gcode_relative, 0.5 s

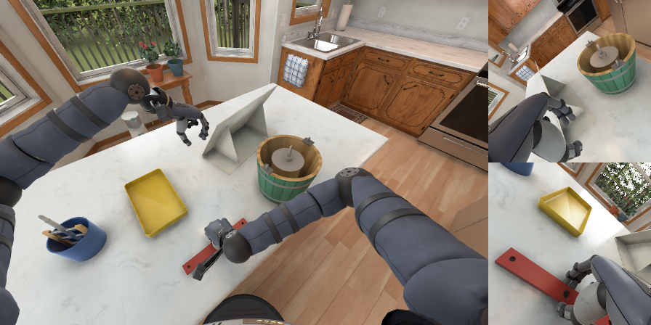R 343 82 15, 0 0 -100, 80 61 0, 27, tips 15 24 124, 24 67 125, 7 67 125, -10 43 56, -22 42 51. L 569 134 293, 0 0 -100, -64 77 0, 34, tips 15 -23 124, 23 -71 126, 6 -71 126, -10 -40 67, -22 -39 60. Base. Head -2 48. Camera 129 -2 663, 67 -2 -74, -4 -100 0

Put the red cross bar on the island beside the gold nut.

T1 G91 G1 X5.9 Y-6.6 Z37.5 A0.0 B-0.1 C0.5 S45.3
T1 M100 (thumb) -0.3 -19.1 2.1
T1 M100 (index) 0.2 16.6 1.1
T1 M100 (middle) 0.8 16.2 1.2
T1 M100 (ring) 0.5 0.5 2.4
T1 M100 (little) -0.5 -0.5 2.2
T2 G91 G1 X0.0 Y0.0 Z0.0 A0.0 B0.0 C0.0 S34.3
